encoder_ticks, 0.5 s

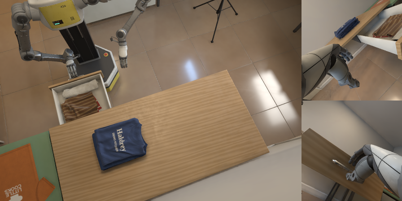R joints 6 28 -94 77 -91 -98 130, 324 -102 720, 89 0 -46, 46 0 89, 33, tips 15 26 134, 25 75 135, 6 76 135, -11 77 131. L joints 12 82 -74 129 -29 -41 100, 404 314 831, 17 -4 -98, -95 26 -17, 79, tips 11 -3 134, 25 -99 135, 7 -99 135, -11 -99 131. Torso joints 773. Base. Camera 1333 218 2459, -31 11 -94, 34 94 0
2112,2365,976,2927,1011,932,3532,33,15,26,134,25,75,135,6,76,135,-11,77,131,2181,2985,1211,3521,1717,1585,3180,79,11,-3,134,25,-99,135,7,-99,135,-11,-99,131,773,0,0,2048

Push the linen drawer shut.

2124,2357,987,2903,1023,949,3550,33,15,26,134,25,75,135,6,75,135,-11,77,131,2181,2985,1211,3522,1717,1585,3180,79,11,-3,134,25,-99,135,7,-99,135,-11,-99,131,773,0,0,2048
